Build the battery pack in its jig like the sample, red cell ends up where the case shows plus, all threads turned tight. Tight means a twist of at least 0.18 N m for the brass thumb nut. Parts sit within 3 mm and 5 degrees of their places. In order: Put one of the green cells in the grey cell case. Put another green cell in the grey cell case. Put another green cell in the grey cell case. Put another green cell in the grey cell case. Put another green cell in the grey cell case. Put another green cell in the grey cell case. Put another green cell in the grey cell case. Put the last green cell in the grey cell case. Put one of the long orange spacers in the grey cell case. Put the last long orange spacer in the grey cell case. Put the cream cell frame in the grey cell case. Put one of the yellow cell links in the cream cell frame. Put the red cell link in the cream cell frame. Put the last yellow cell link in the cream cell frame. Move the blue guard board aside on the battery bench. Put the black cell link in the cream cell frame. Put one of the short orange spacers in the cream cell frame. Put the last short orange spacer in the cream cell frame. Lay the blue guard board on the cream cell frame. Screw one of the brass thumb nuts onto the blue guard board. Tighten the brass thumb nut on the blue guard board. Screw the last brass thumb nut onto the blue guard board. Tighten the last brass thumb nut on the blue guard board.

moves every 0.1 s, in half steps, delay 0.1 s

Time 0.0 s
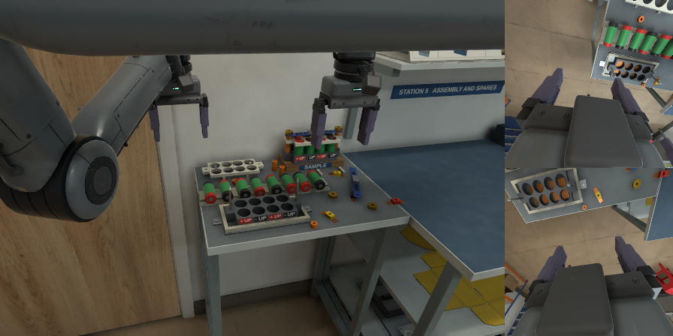C530 R550567389500600500597500526094e620480391 L465574406500600500597500526094e452548321

hold
L494504496
L487512488
L472526475
L455540460e500514448
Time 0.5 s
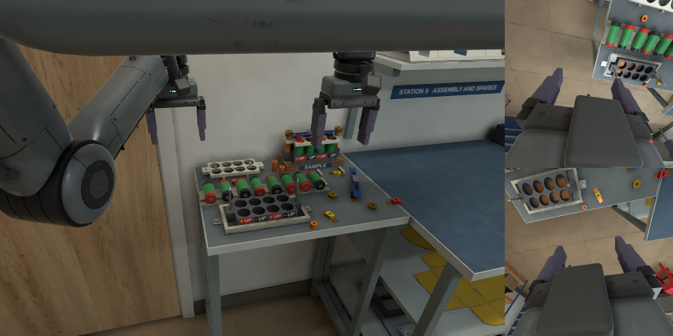C530 R550567389500600500597500526094e620480391 L462577403500600500597500526094e451550318

L445548451
L445550449
L453542459
L470528474
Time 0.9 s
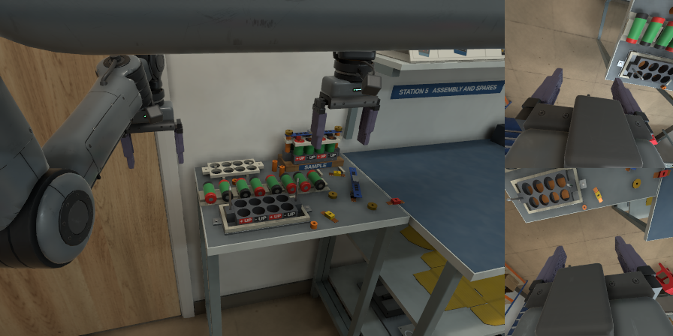C530 R550568389500600500597500526094e620480391 L451587393500600500597500526094e451552305

L485514489
L494504496
hold
hold
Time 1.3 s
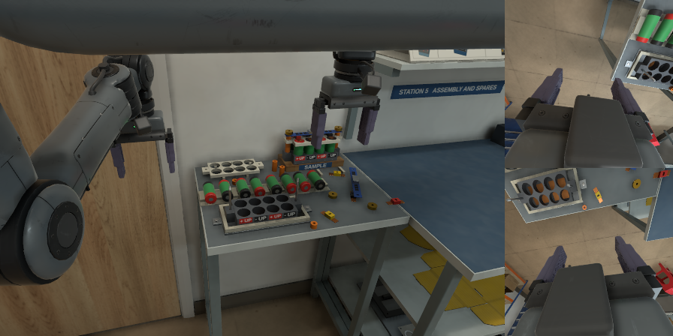C530 R550568389500600500597500526094e620480391 L448589391500600500597500526094e450553303

hold
B503503501
B509511503
B517523505
B526533507
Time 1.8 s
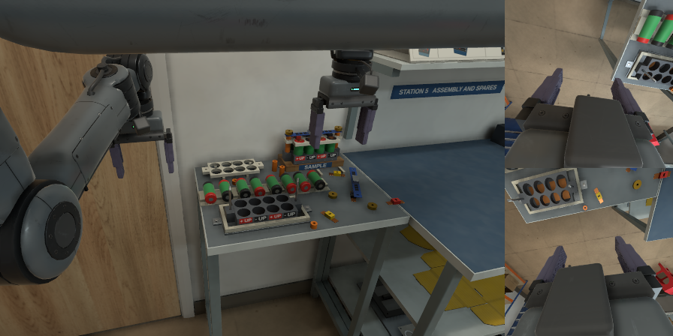C530 R547567391500600500597500526094e613480394 L445589392500600500596500526094e444553305

B532540508
B535545509
B536547510
B535545510
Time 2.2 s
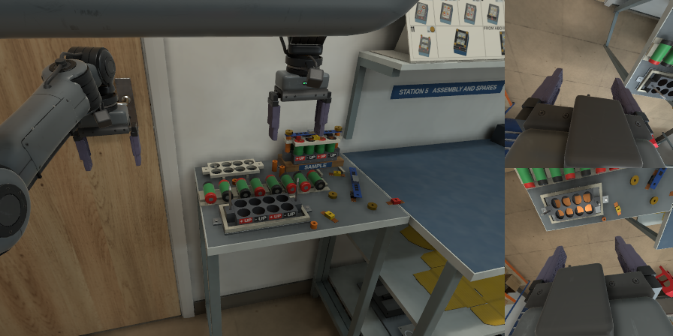C530 R522567401500600500596500529094e588480407 L421589400500600500596500529094e422553312

B532540509
B527534508
B520525506
B511514503
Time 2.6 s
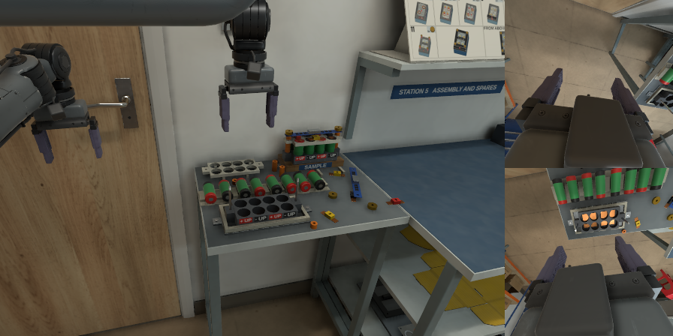C530 R499567410500600500595500531094e567480417 L397589406500600500595500531094e403553318

hold
hold
hold
hold
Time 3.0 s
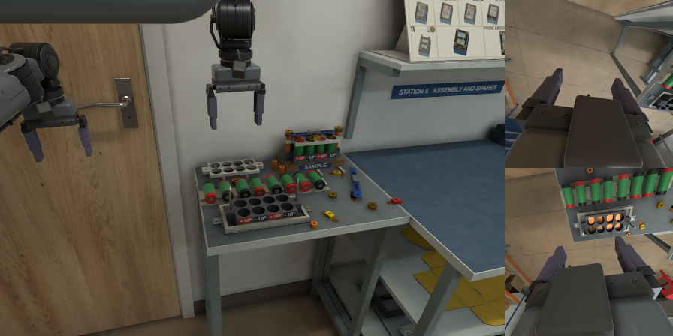C530 R497567411500600500595500532094e566480417 L395589406500600500595500532094e402553318

hold
hold
R502510506497500499460e497496503
R501524515496502499460e492488507
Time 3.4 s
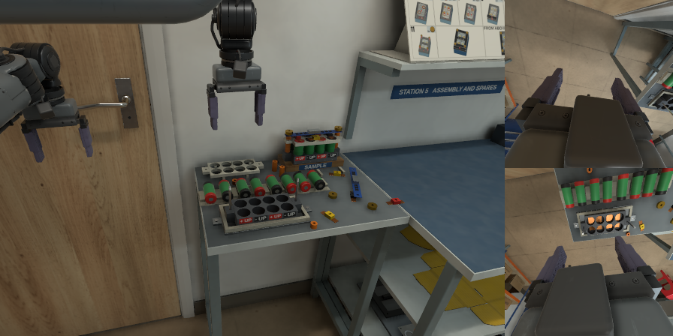C530 R497568411500600500595500532094e566479417 L395589407500600500595500532094e402553318

R501544527493502498460e483490512
R502562537490502497500e477504514
R502574544489504498460e473520513
R503580547488504496471e468534513
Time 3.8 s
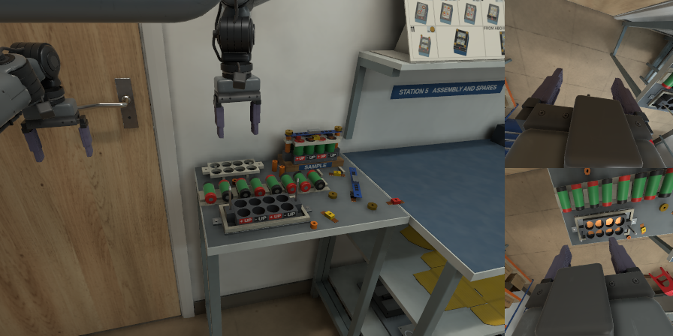C530 R497579418502600493595500530058e561480420 L395589407500600500595500532094e402553318

R503580547488502496500e465546510
R501580546486504496500e458542512
R501580546486504496500
R502578550489504498500
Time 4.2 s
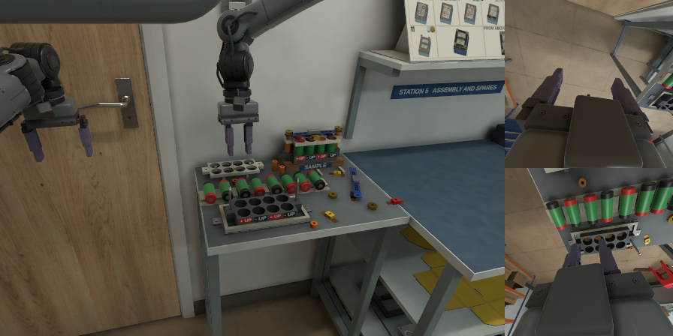C530 R497597428505598482596500527036e550490423 L395589407500600500595500532094e402553318

R503578546489504498500
R505574539490502497500
R503558527495502497500
R502538512
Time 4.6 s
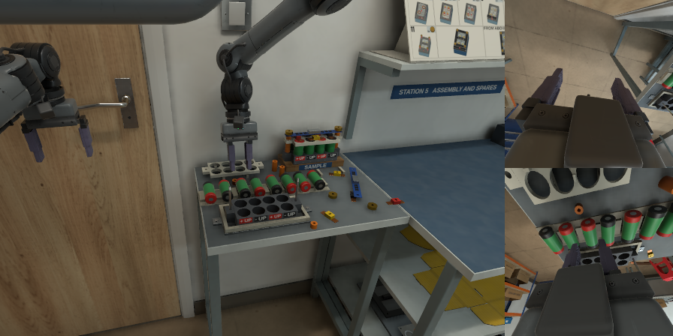C530 R498614437507596474597500525036e538499424 L395589407500600500595500532094e402553318

R502518506
R501506502
R498500501500500500500
hold
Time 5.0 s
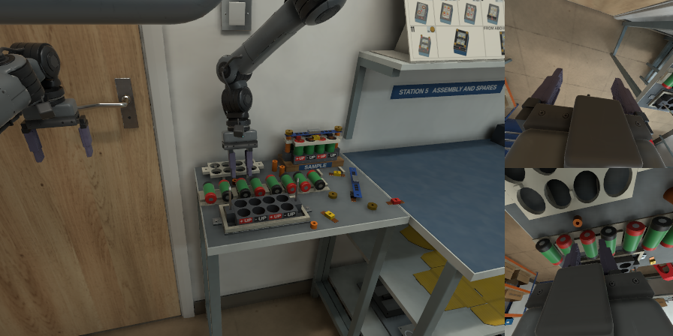C530 R498618438507596473597500525036e536501424 L395589407500600500595500532094e402553318

R500500500
R500508500
R500518500500498500500
R499526498
